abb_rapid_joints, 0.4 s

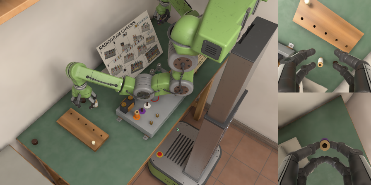R joints 20 -14 73 44 141 115 -122, 517 -364 135, 14 -7 -99, -45 -89 0, 15, tips 18 -15 146, 18 17 146, -18 5 142, -18 -5 142. L joints 30 -5 59 56 124 142 -57, 463 415 147, -1 0 -100, 88 48 -1, 42, tips 18 29 147, 18 -29 147, -18 -29 146, -18 28 147. Torso joints 822. Base. Camera -219 904 1341, 34 -48 -81, -81 -59 1
T_ROB_R: MoveAbsJ [20.3,-14.4,73.3,44.2,140.6,115.2,-121.7], vmax, fine, tool0;
T_ROB_R: g_MoveTo 15.5;
T_ROB_R: Set_thumb [18.2,-14.9,145.7];
T_ROB_R: Set_index [18.4,16.6,145.9];
T_ROB_R: Set_middle [-18.4,4.8,142.0];
T_ROB_R: Set_ring [-18.4,-5.4,142.1];
T_ROB_L: MoveAbsJ [29.6,-5.3,58.9,56.2,124.3,142.2,-56.7], vmax, fine, tool0;
T_ROB_L: g_MoveTo 41.7;
T_ROB_L: Set_thumb [18.1,28.8,147.0];
T_ROB_L: Set_index [18.4,-29.0,146.8];
T_ROB_L: Set_middle [-18.4,-28.7,146.5];
T_ROB_L: Set_ring [-18.4,28.4,146.5];
Set_torso [822.4];
Set_base [0.0,0.0,0.0];

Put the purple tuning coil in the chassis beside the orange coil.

T_ROB_R: MoveAbsJ [20.4,-17.7,77.0,45.0,139.0,118.7,-126.1], vmax, fine, tool0;
T_ROB_R: g_MoveTo 0.5;
T_ROB_R: Set_thumb [18.2,5.7,135.7];
T_ROB_R: Set_index [18.4,-13.9,130.4];
T_ROB_R: Set_middle [-18.4,-12.6,132.0];
T_ROB_R: Set_ring [-18.4,13.1,131.6];
T_ROB_L: MoveAbsJ [29.6,-5.4,58.9,56.2,124.3,142.2,-56.6], vmax, fine, tool0;
T_ROB_L: g_MoveTo 42.0;
T_ROB_L: Set_thumb [18.1,29.7,147.0];
T_ROB_L: Set_index [18.4,-28.9,146.9];
T_ROB_L: Set_middle [-18.4,-28.4,146.6];
T_ROB_L: Set_ring [-18.4,28.7,146.6];
Set_base [0.1,0.0,0.0];
